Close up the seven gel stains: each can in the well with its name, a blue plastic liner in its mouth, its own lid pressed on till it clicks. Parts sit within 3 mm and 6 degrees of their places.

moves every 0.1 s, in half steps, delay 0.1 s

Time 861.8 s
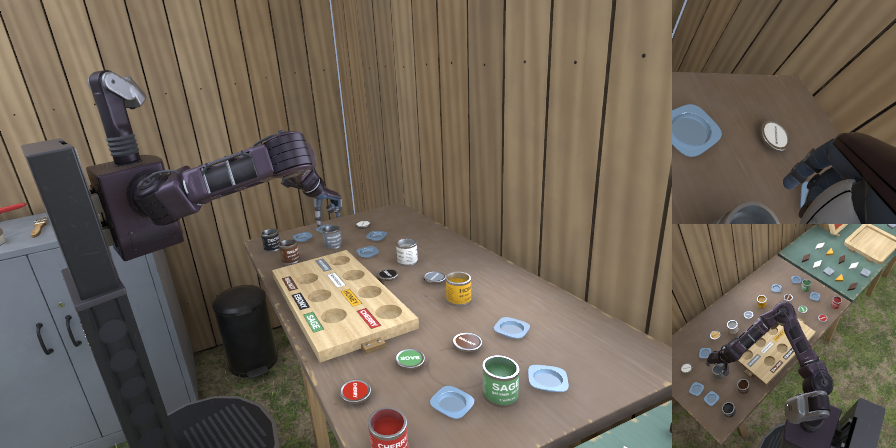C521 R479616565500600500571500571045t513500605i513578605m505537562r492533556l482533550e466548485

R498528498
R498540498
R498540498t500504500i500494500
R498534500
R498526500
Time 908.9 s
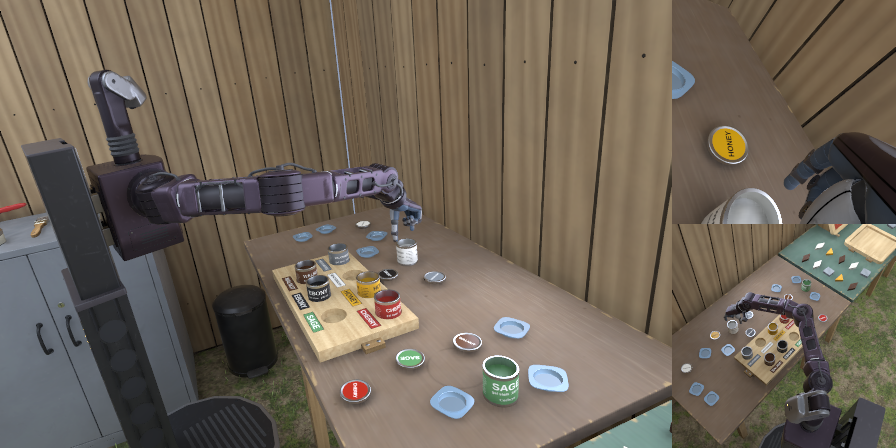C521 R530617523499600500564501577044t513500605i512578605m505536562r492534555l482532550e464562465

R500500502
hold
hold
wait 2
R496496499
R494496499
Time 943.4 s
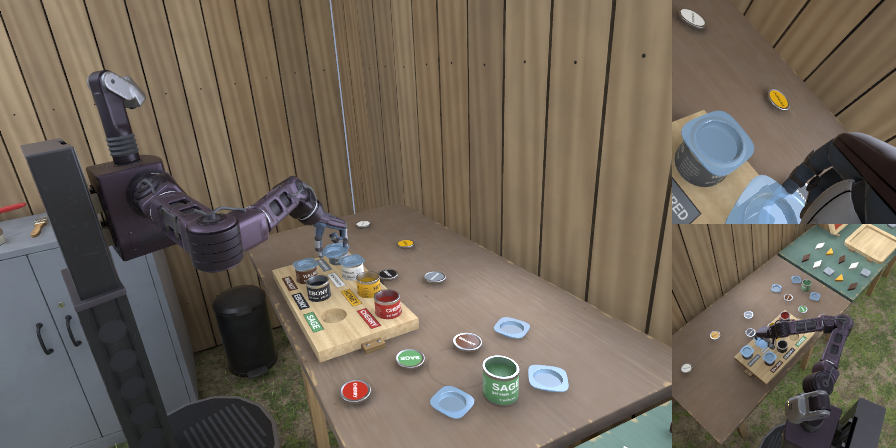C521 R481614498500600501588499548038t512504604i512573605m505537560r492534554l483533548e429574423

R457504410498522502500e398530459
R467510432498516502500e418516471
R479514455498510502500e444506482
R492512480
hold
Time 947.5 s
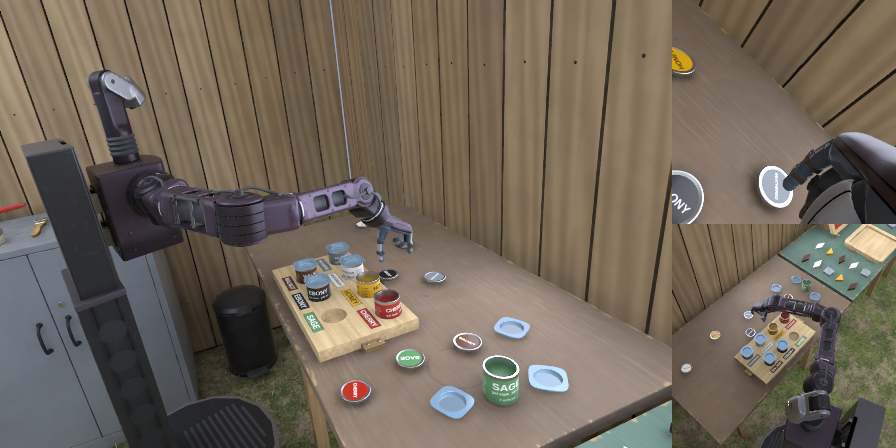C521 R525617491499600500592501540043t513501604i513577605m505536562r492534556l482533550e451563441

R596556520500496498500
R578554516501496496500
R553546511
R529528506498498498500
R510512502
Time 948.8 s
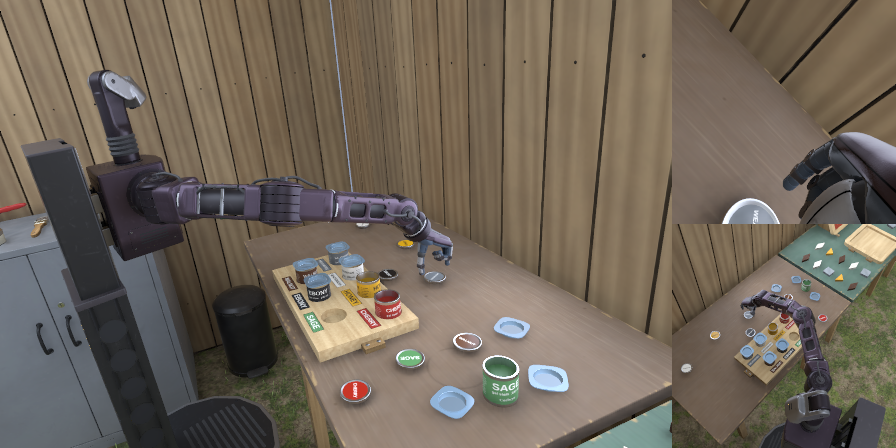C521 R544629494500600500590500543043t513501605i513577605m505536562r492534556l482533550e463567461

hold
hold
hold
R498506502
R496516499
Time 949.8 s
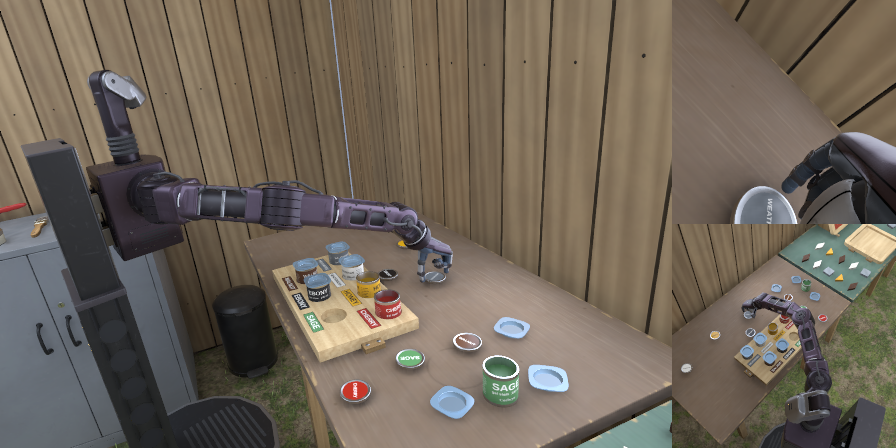C521 R543634494500600500590500543039t513504605i513575605m505536563r492534555l482533550e463569462

R498500502i500497500r500500499
Rt500499500i499500500m500500501r500500501
Rt500502500i500497500m500500499r500500499
Rt500503500i500496500m500500501r500500501
Rt500504500
Rt500500499i500499500m500500501
Rt500502500i500497500m500500499r500500499
Rm500500498r500500498l501500499
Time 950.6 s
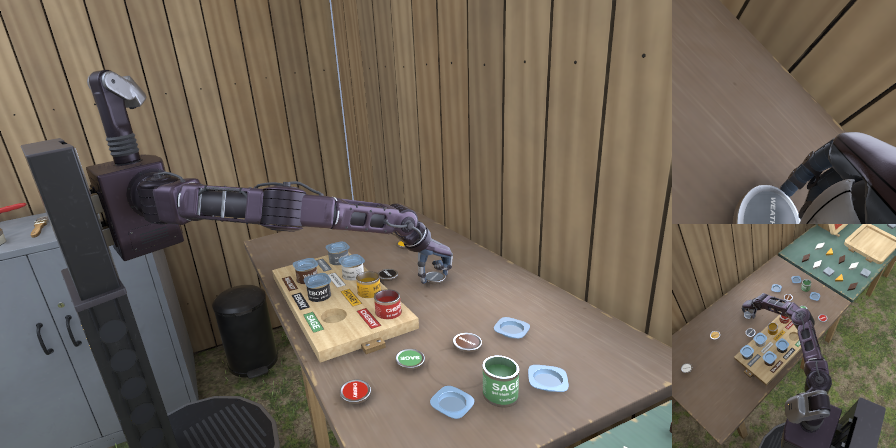C521 R543635494500600500590500543034t512506604i513571605m505536563r492534556l482533550e463569462

R496490501t500504501l501500498
R493478503i500497500m500500498r500500498
R482456509500498500500
R464432517500494500500
R441418527500490500500m500500499e472456447
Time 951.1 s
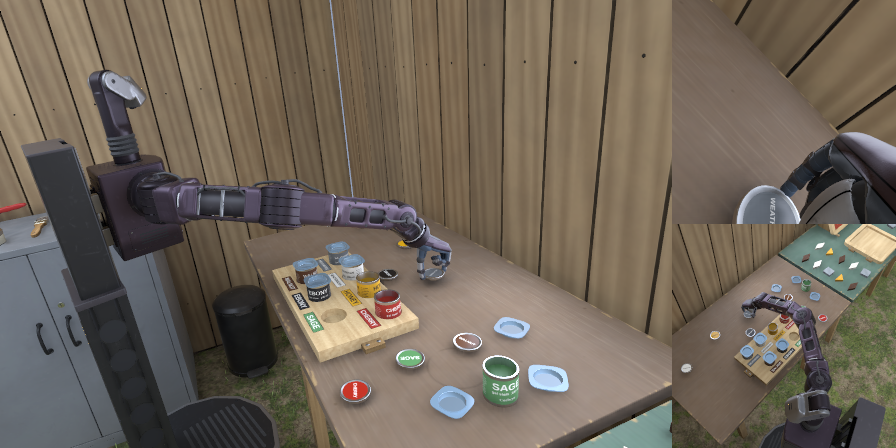C521 R541629495500600500590500544034t512507605i512570605m505537560r492534553l482533548e461565457

R423422535500488500500e471464445
R409438545500486500500e468480446
R400460551500484500500e469492453
R395480554500482502500
R393492555500480502500
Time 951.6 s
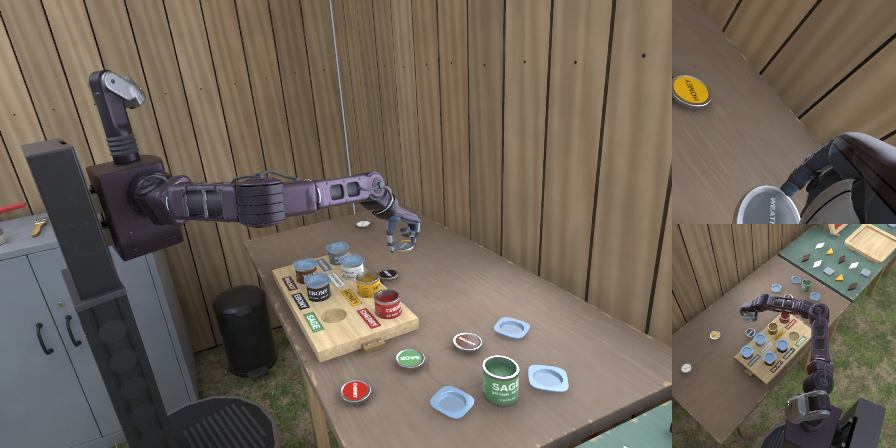C521 R521614505501600500584499554034t512507605i512570605m505537559r492534553l482533548e454560445

R391498555502480502500
R391502555502482502500
R393502553500482502500
R398502550500482502500
R418504542500486502500
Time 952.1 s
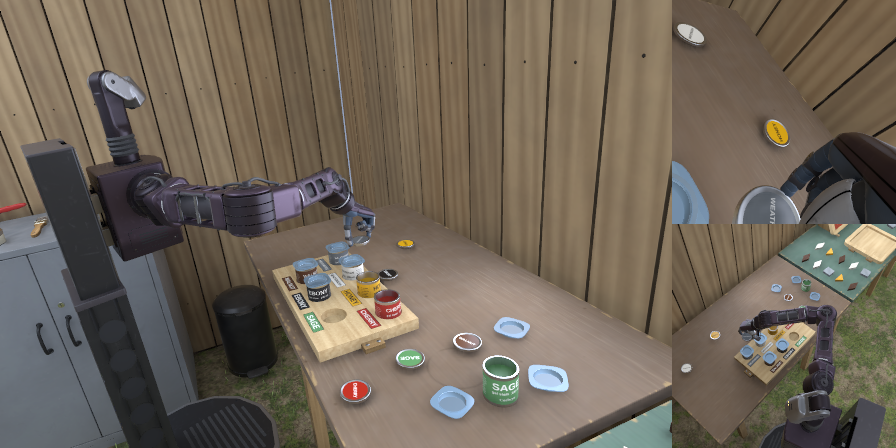C521 R495614518501600500575500567034t512507605i512570605m505537559r492534553l482533548e451562441

R441510531500490502500
R466512517500494502500
hold
R495502503
hold
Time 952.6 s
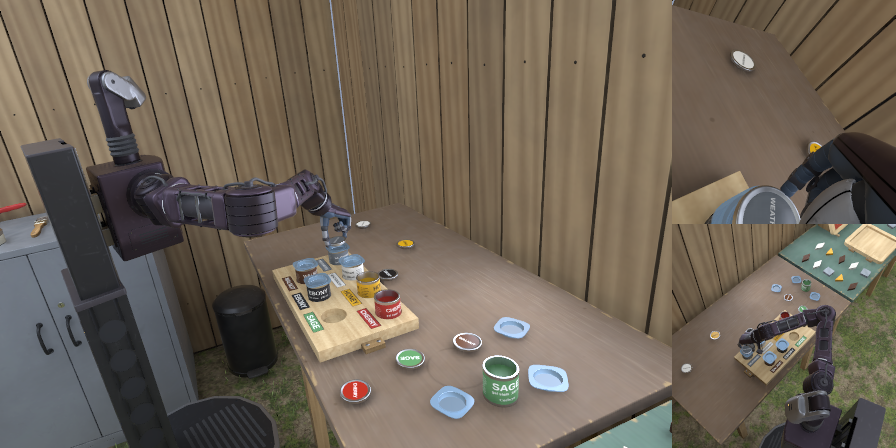C521 R485615523500600500570500571034t512507605i512570605m505537559r492534553l482533548e452562442

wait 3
R500500502
hold
R500500502
R500500502
hold
hold
R500504502
R500508500
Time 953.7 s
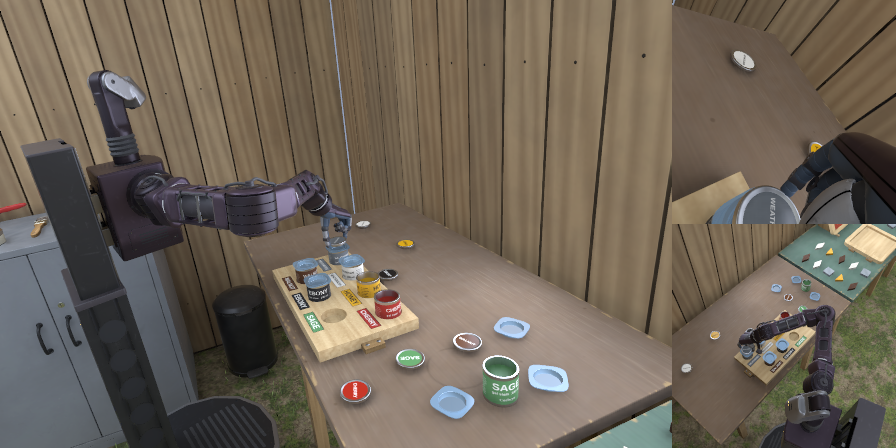C521 R485616524500600500570500571034t512507605i512570605m505537559r492534553l482533548e452562442

R500510500
R500510502t500502500
R500508502t500501500i500499500
R498506502t500499500i500501500
Rt500497500i500504500
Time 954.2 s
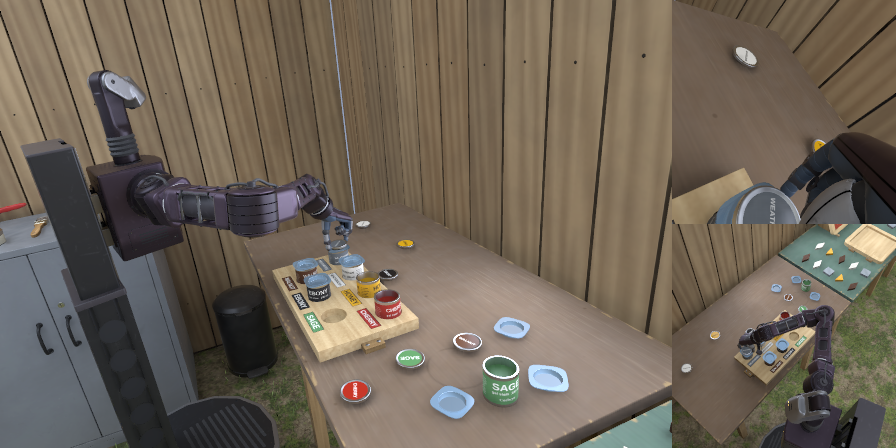C521 R485618524500600500570500571034t512506605i512570605m505537559r492534553l482533548e452562443

Rt500497500i500503500
R498490502i500503500
R496484501t500503500i500494500m500500503r500500503l500500502
R496484501t500509500i500489500
Ri500489500m500500503r500500502l500500502
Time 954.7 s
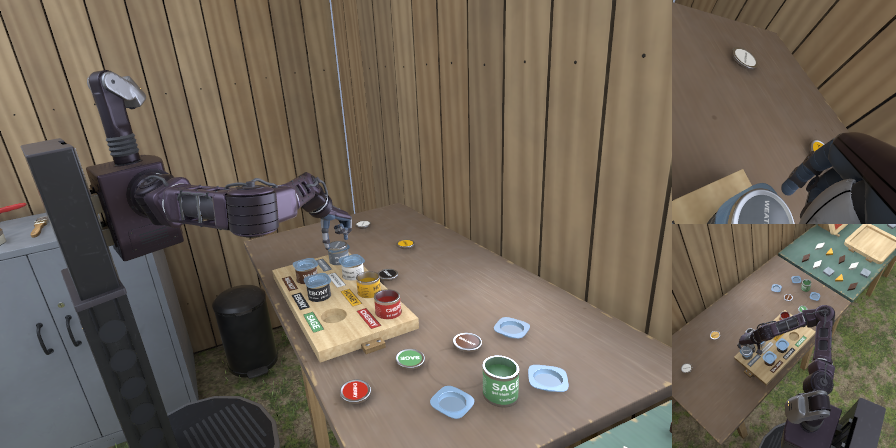C521 R485616524500600500570500571033t512507605i512568606m505536561r492534555l482533549e452562442

Rt500508500i500495500
Rt500498500i500498500
Rt501500499i501495499m500500499r500500499l500500499
Rt500502500i500498500m500501500r499500500l500500501
Rr499500500l500500501
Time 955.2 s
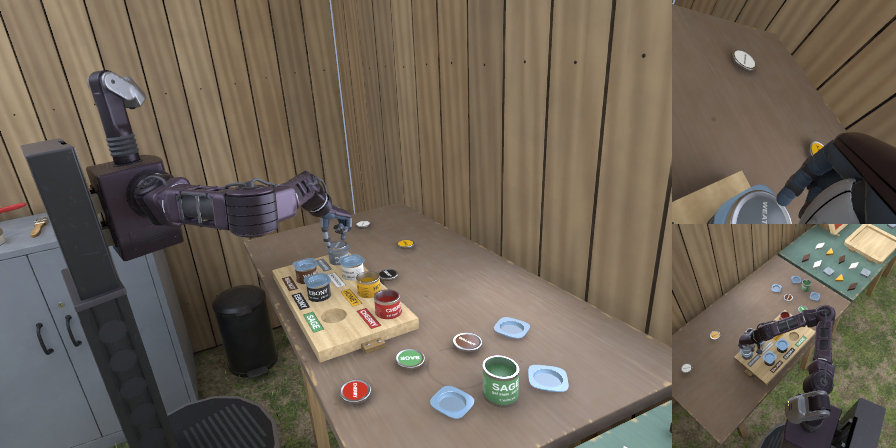C521 R485616524500600500570500571023t513512605i513560605m505536562r492534555l482533550e452562442

Rt500502500i499500500m500500501r500500501l500500501
Rt500503499i500497499m500500499r501500499l500500499
Ri500501500m500499500r501500500l501500500
R498504502t500502500i500501500
R498508502m500500501
R500512502
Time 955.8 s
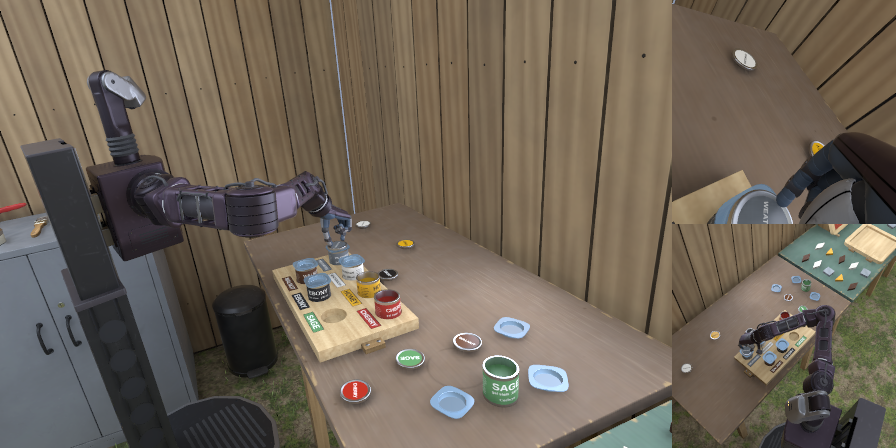C521 R485617524500600500570500571019t513517604i512561605m505536562r492534556l483533550e452562442

R500514500e500496502
R498518500t500501500
R500522500i500501501
R500524500
hold
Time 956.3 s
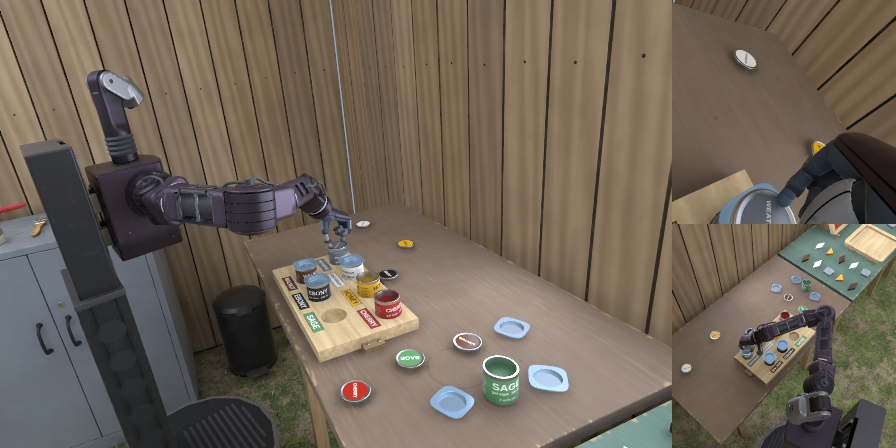C521 R484617524501600501570499571020t512516604i512561605m505536562r492534556l483533550e452562443

Rt501501500
Ri501502500
hold
Rt501502500
R500514500
R500500500t500503500i500498500m500500499r500500499l500500499
R502484509t500501500i500499500
R505472524500498500500t500494501i500506501
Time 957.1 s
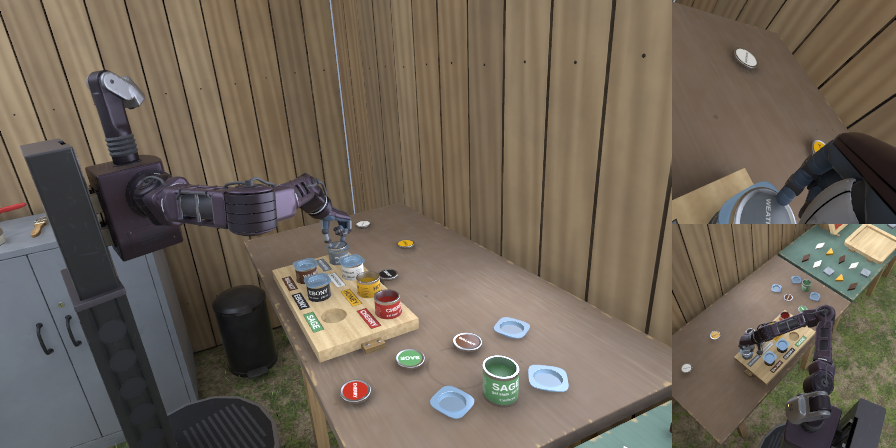C521 R485617524500600500570500571018t513518604i513561605m505537562r492534555l483533550e452562443

R510470549500496500500t500485501i500514501m500500501r499500500
R519482577500494500500t500484500i500515500m500500501l500500501
R526494601500494500500r500500501
R531500615500492500500e549470608
R532500621500492498500i500502500
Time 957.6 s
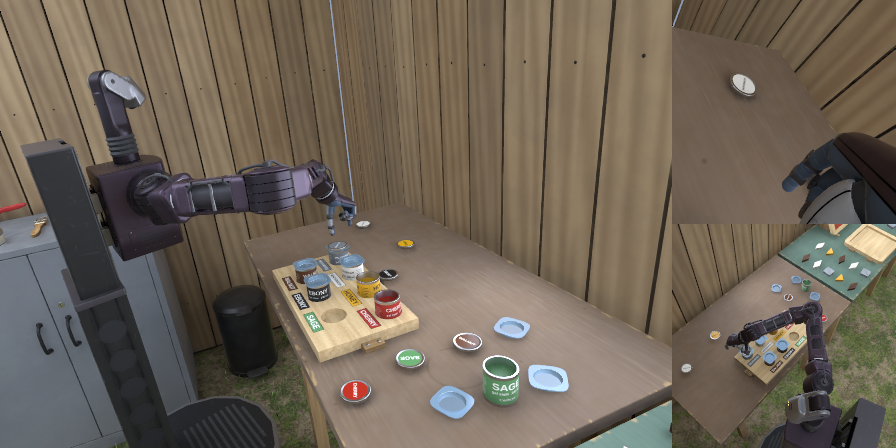C521 R490613543499600500567501574042t512502605i513577605m505536563r492534556l482533550e462555461

R530498621500492498500t500499500
R529500618500492498500
R531500619502492498500
R531512617502492498500e508510618
R530528612500492498500e500524618
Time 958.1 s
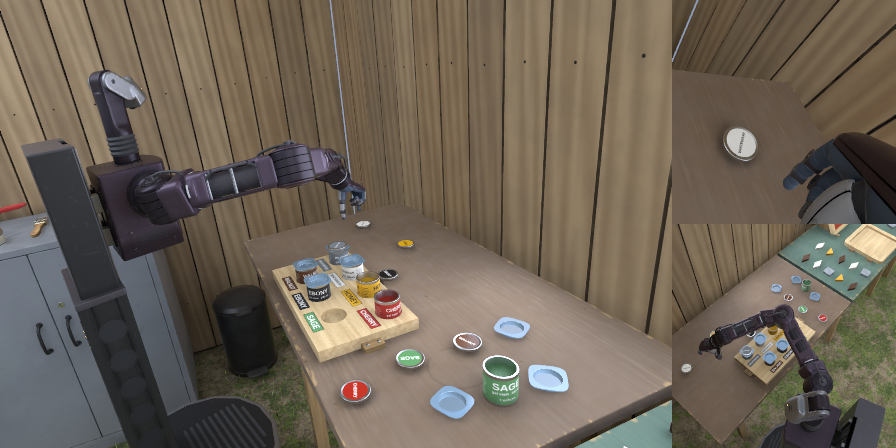C521 R498614573499600500561501579043t513501604i513578606m505537563r492534556l482533550e468554491

R527546606500492498500e493540615
R526560599500494498500e483558611
R522560582502496498500e480558598
R517550559500496498500
R510528533
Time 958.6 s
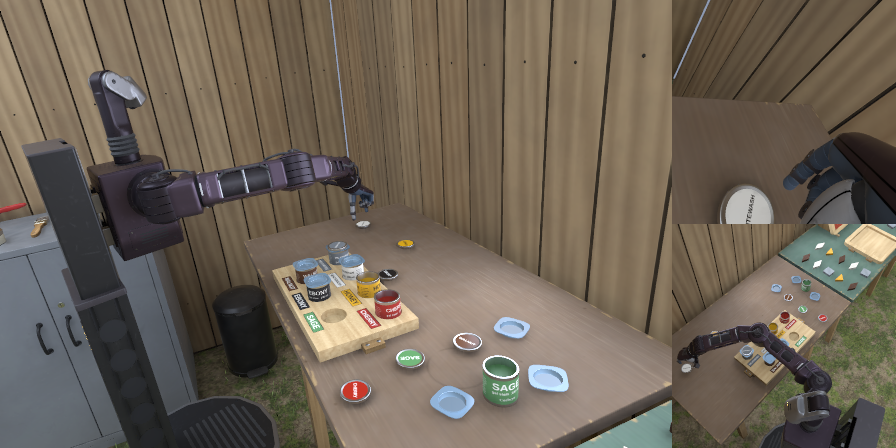C521 R504627595499600500557501582043t512501605i513578606m505537563r492534556l482533550e464566517

R503514513
hold
hold
hold
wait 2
R498496500
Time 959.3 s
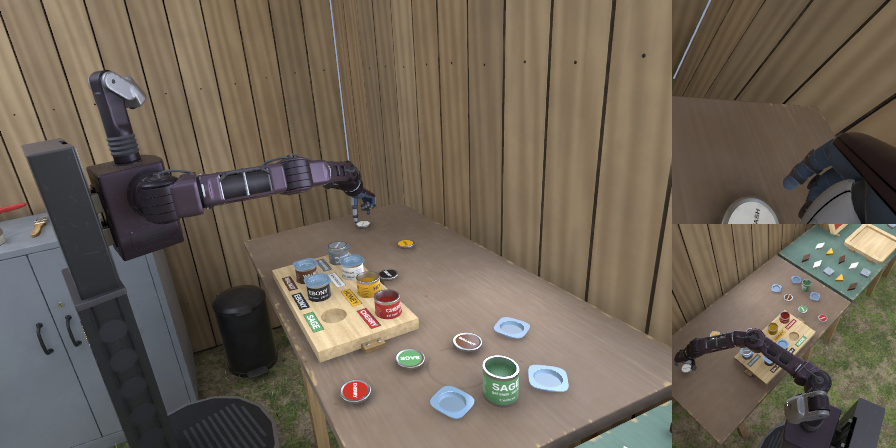C521 R505629597500600500557500582043t512501605i513578606m505537563r492534556l482533550e463568519

hold
hold
hold
R496508501
R496516501
R496524501t500503500i500497500m500500499r500500499l500500499
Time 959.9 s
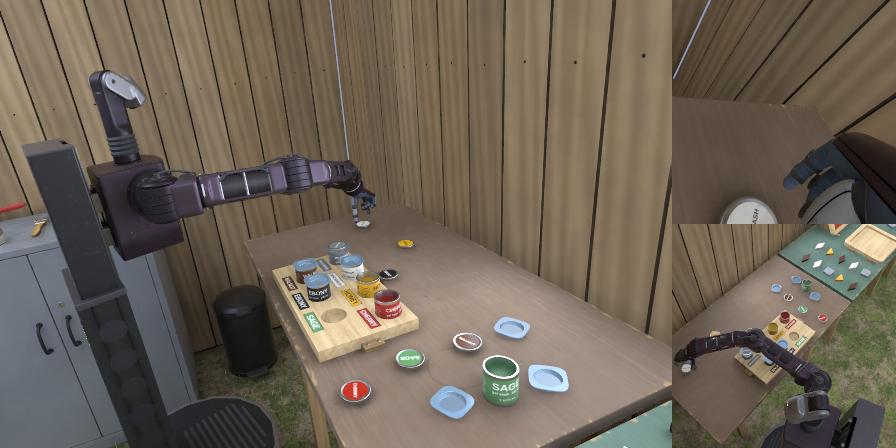C521 R505629597500600500557500582043t512501605i513578606m505537563r492534556l482533550e463569520

R498524500t500504500i500496500m499500500r499500500
R498520500t500504500i500496500m499500500
R498514500t500503500m500500499r500500499
Rt500501500m501500500r501500500
Rt500502500i500497500m501500499r500500499
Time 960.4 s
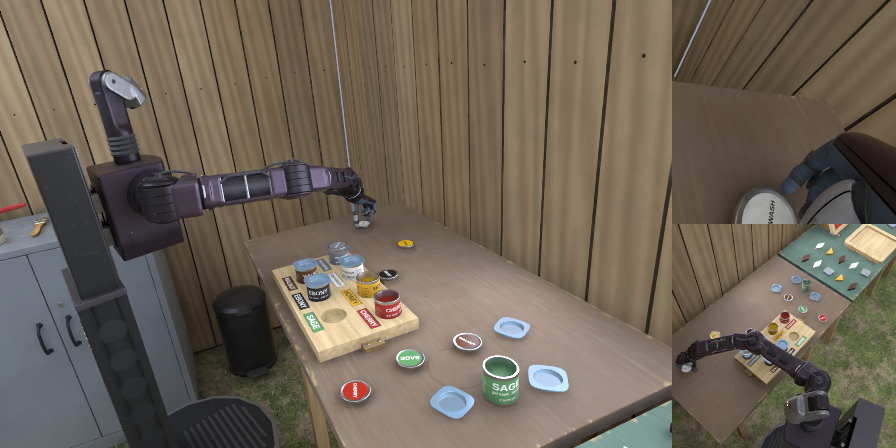C521 R505634597500600500557500582037t512505604i513574606m505537562r491534555l482533550e462572520

R498500500t500499500i500501500m500500501r500500501l500500501
Rt500502500i500498500m500500499r500500499l500500499
Rt500504500i500496500m500500501r500500501l500500501
Ri500496500
Rt500499500i500501500
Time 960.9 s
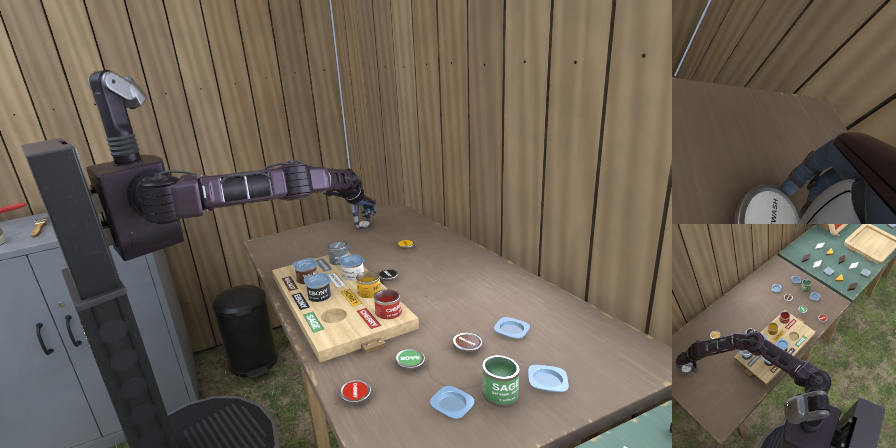C521 R505635597500600500557500582035t512507605i513572606m505536562r492533556l482533550e462572520

Rt500502500i500498500m500500499r500500499l500500499
Rm500500498r500500498
R498490500l501500498
R496478497t500503500i500497500m500500498r500501498
R495456487
R493434466l500501499
R491420443500498500500m500500499r500500499e522434423
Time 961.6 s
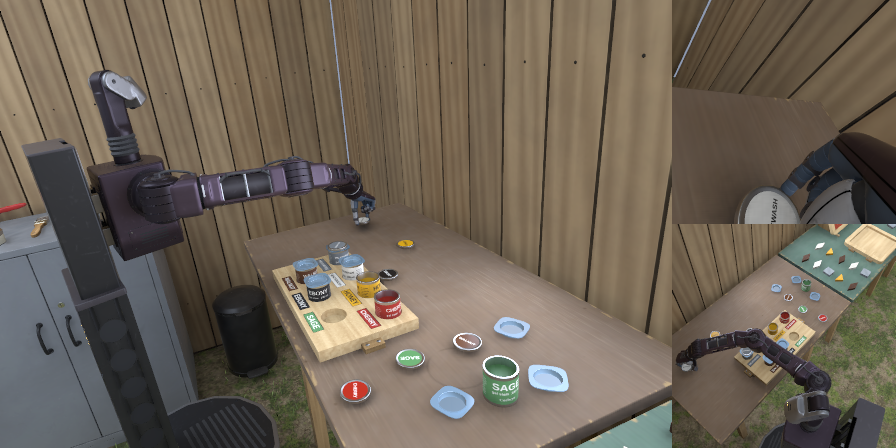C521 R505629595500600500557500582034t512507604i513571605m505537560r492534553l483533548e463569518

R489420422
R486432409500498500500
R484450399500496502500
R484470390500496502500
R485486387
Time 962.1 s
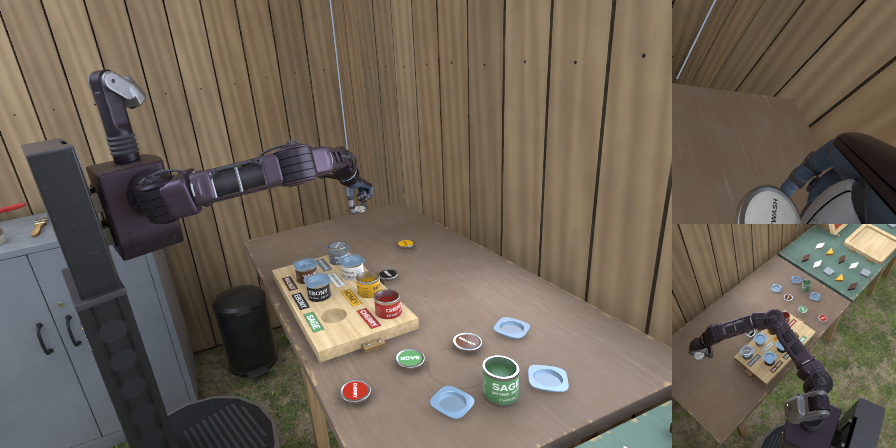C521 R502613571500600500555500584034t512507604i513571605m505537559r492534552l482534548e468555489

R483496382500498500500
R483498384500496500500
R483500384e471506392
R483500382498496502500e463508392
R483500384e456514397
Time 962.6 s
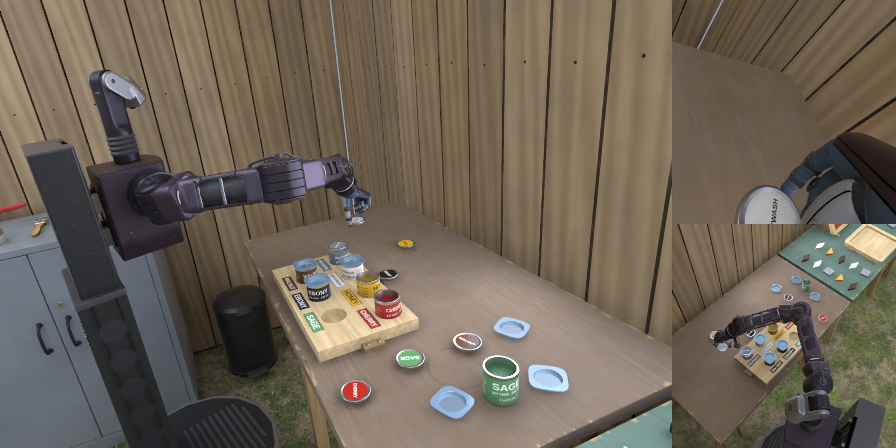C521 R499612545501600501553499585034t512507604i513571605m505537559r492534552l482534548e464556466

R483500386500496502500
R483500384
R485500385498496500500
R486500391498496500500
R487504397
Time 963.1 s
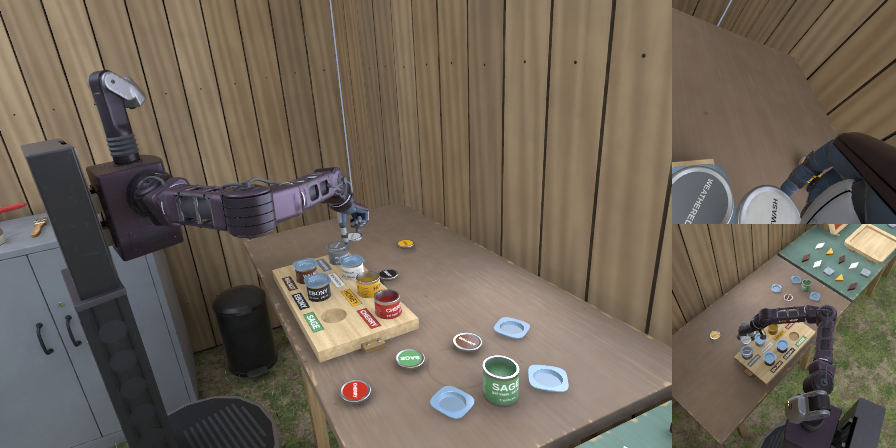C521 R495612513501600500550499586034t512507604i513571605m505537559r492534552l482534548e448563437

R488510420500498502500
R491518445
R495518473
hold
hold
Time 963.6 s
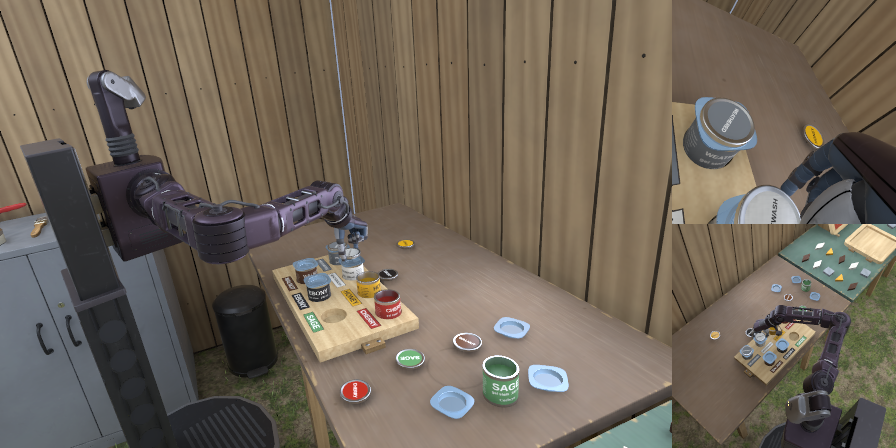C521 R493615501500600500550500587034t512507604i513571605m505537559r492534552l482534548e439567430

hold
hold
hold
R500500502
R501500504
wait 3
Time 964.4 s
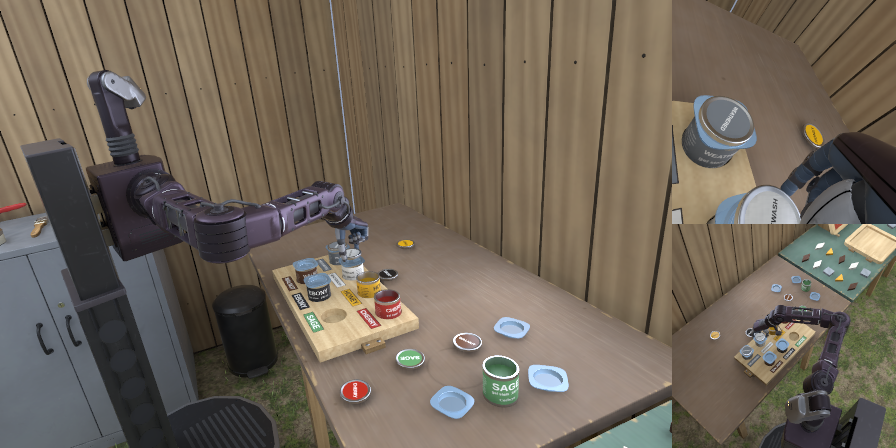C521 R493616501500600500550500587034t512507604i513571605m505537559r492534552l482534548e440567430

R498504500
R498508500
R500512500
R500510502t500502500i500498500
R500508502t500501500i500499500
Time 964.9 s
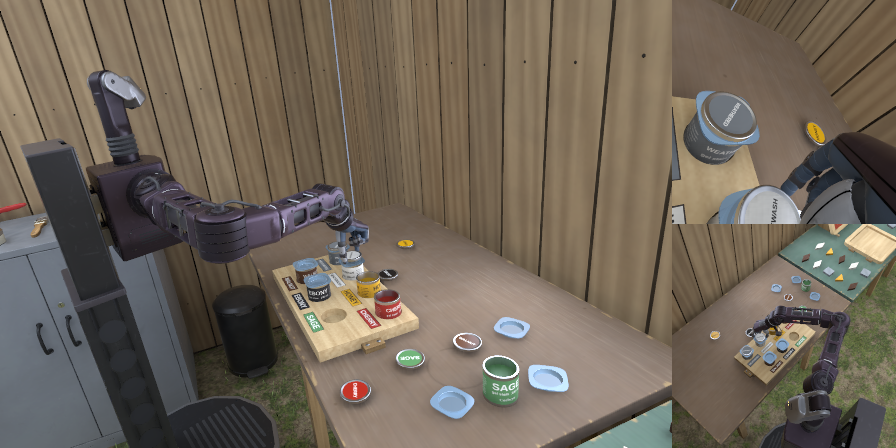C521 R494618501500600500550500587034t512507604i513571605m505537559r492534552l482534548e440567430

R498506502t500499500i500501500
Rt500497500i500503500
Rt500496500i500504500
R498490502
R498484502t500506500i500494500m500500503r500500503l500499503
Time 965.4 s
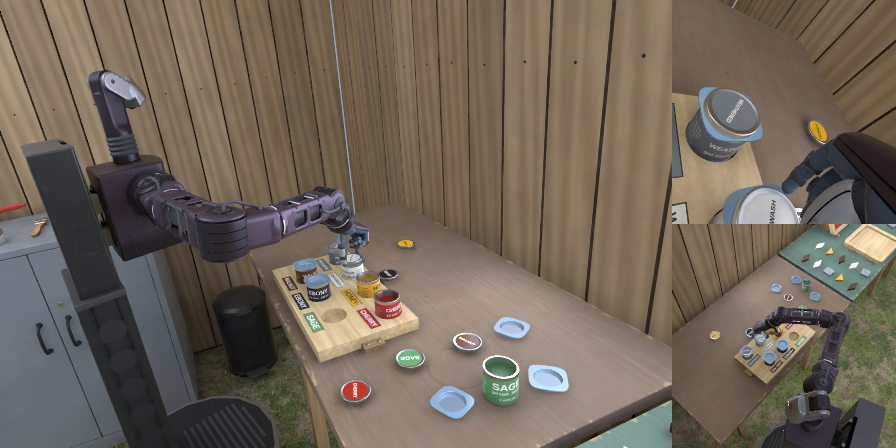C521 R493618501500600500550500587039t512504605i512575605m505537559r492534552l482534548e440567430

R498486502t500512500i500489500
Ri500489500l500499502
Rt500501500i500499500
Rt501502500i501498500m500500499r500500499l500500499
Ri500497500m500500501r500499500l501500500
Rt500504500
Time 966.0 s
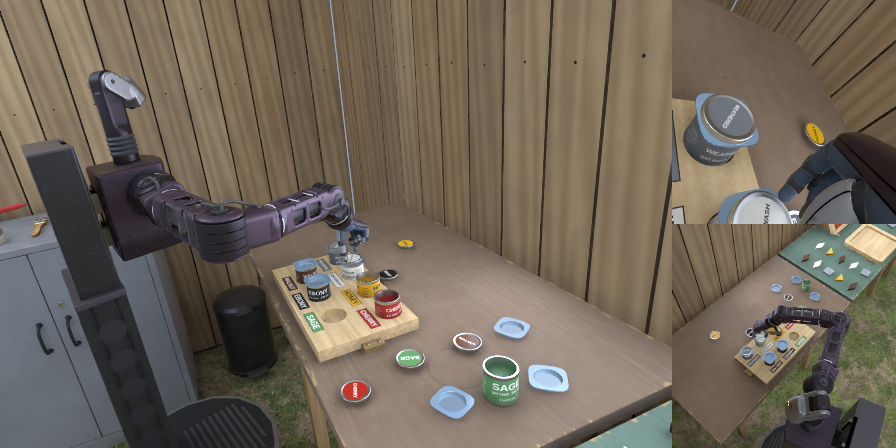C521 R493616501500600500550500587025t513513605i513565606m505537561r492534555l482533550e440567430

Ri500497500m500500501
Rt500503499i500496499m500500498r500501499l500500499
R498502502t500501500i500499500m499500500r500501500l499500500
R500506502
R500512502m500500501r500500501l500500501
R500514502
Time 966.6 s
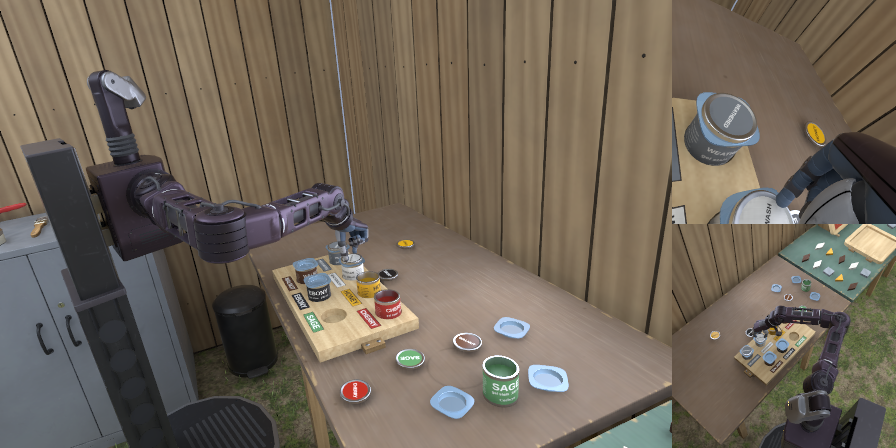C521 R493617501500600500550500587019t513517605i513561605m505536562r492534555l482533550e440567430

R498518502i500501500
R498522500t500501500
R500522500i500502500
R500522500
Rt501501500
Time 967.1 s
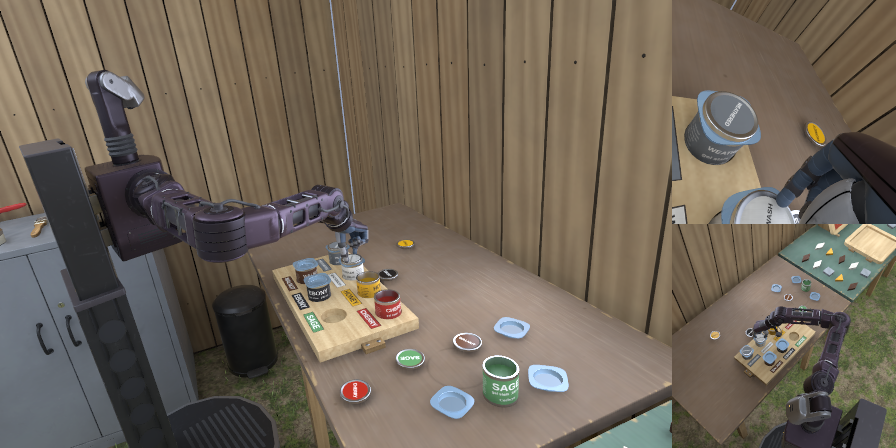C521 R493617501500600500550499587019t512516604i513561605m505536562r492534556l482533550e440567430

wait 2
R500510500i500503501
R500498500i500502501
R508482502500496500500t501497501i500505501
R519468506500492500500t500490501i499511501
R543474511500484500500t500485500i500514500
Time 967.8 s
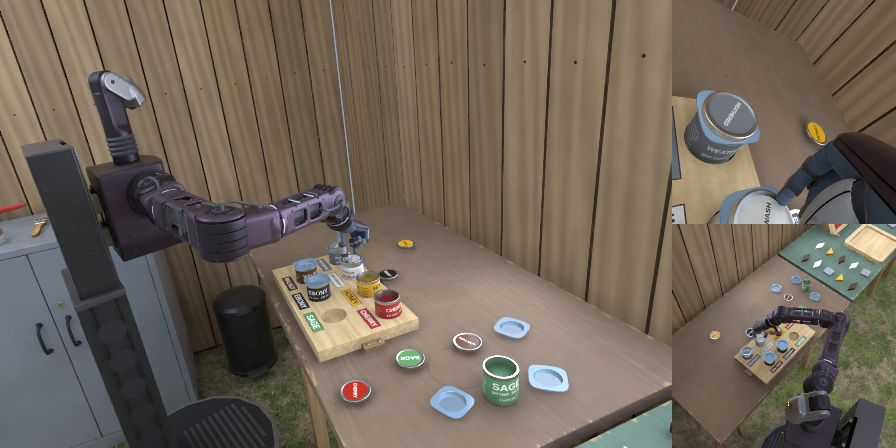C521 R494616501500600500548500588022t513515605i513564606m505536562r492534556l482533550e441567431

R564494515500478500500i500511499
R580524517500472500500t500492499
R580542517500472498500e562486574
R563556513498478498500i500501500e552496566
R541560508498486498500e537508550
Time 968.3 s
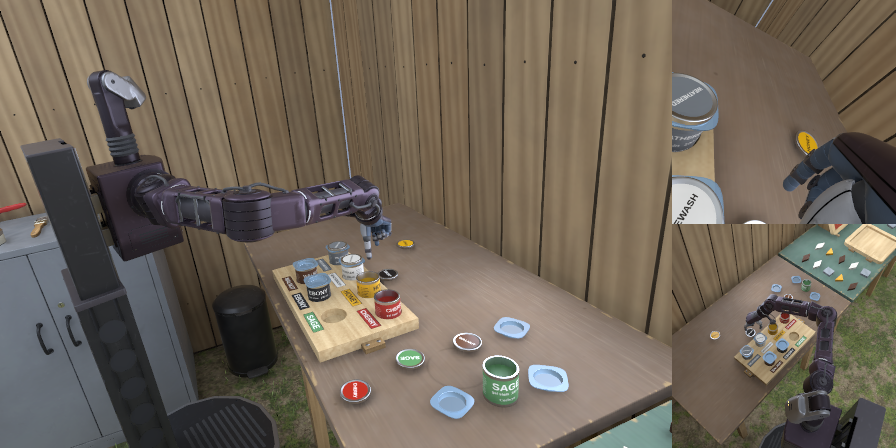C521 R511619504499600500529500596043t513501604i512577605m505536562r492534556l482533550e455563446

R518552504e520514531
R504534501500498498500e508510512
R498514500
hold
R498500502
